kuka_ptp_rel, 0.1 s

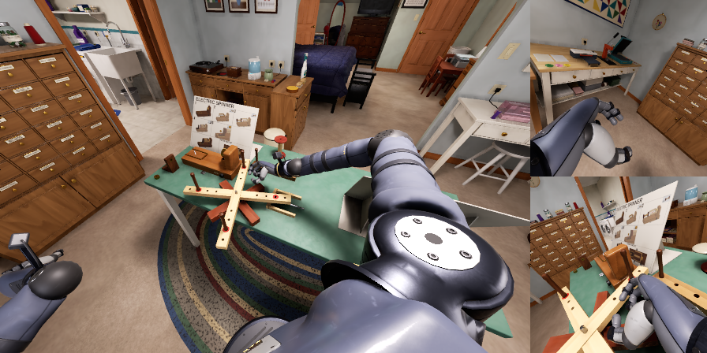R joints 75 64 -116 82 -131 -15 -80, 603 -316 99, 23 79 -57, 96 -28 -1, 14, tips 17 26 106, 17 68 108, 6 43 74, -10 40 66, -22 39 59. L joints 39 46 -57 105 -7 -91 157, 617 339 159, 82 0 -57, 0 -100 0, 49, tips 15 -15 124, 24 -78 126, 6 -78 125, -10 -40 66, -21 -39 59. Torso joints 747. Base. Head -36 45. Camera 116 -48 661, 57 -41 -71, -59 -81 0

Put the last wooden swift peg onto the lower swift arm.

R: PTP_REL {A1 -3.68, A2 -0.53, A3 5.24, A4 -2.61, A5 3.57, A6 2.04, A7 -3.14}
L: GRIP(48.4)
